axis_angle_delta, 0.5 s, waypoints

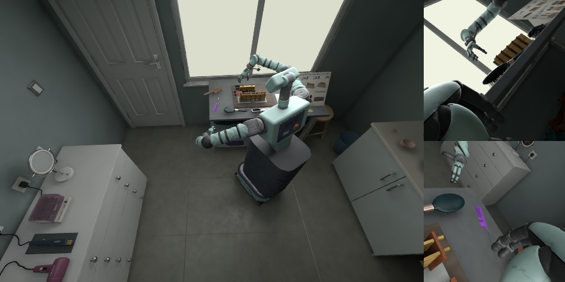R 627 -151 960, -3 -1 -100, 21 98 -1, 68, tips 13 -1 104, 18 79 105, 4 80 105. L 463 295 706, 35 -60 -71, -24 68 -69, 18, tips 13 -24 105, 18 -55 105, 3 -55 106. Base. Camera -398 812 1996, 49 -28 -82, -54 -84 -4

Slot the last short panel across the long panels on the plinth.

right position: 5.0 -0.1 -12.0; rotation: -0.01 -0.06 -1.00 22.3; gripper: 6.7; thumb: 0.0 0.0 0.1; index: 0.0 0.0 0.0; middle: 0.0 0.1 0.0
left position: 0.0 0.0 0.0; gripper: 1.8; thumb: 0.0 0.0 0.0; index: 0.0 -0.1 0.0; middle: 0.0 0.0 0.0
base: 0.0 0.0 0.0
